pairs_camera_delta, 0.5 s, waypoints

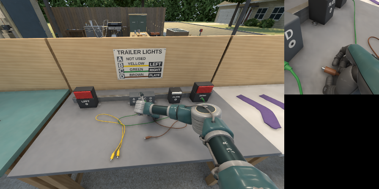R 78 147 792, -8 49 87, 99 -9 14, 14, tips 17 26 106, 18 67 107, 6 44 74, -10 40 66, -22 39 60. Base. Camera 592, 0 -80 -60

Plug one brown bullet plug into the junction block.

position x=+0 y=+0 z=+0 rotation rx=-0.1 ry=+0.1 rz=+0.0 grip=-9 thumb thumb_x=+0 thumb_y=+6 thumb_z=+0 index index_x=+0 index_y=-7 index_z=+0 middle middle_x=+0 middle_y=+0 middle_z=-1 ring ring_x=+0 ring_y=+0 ring_z=+0 little little_x=+0 little_y=+0 little_z=+0 | base forward=+0 left=+0 turn_left=+0.0
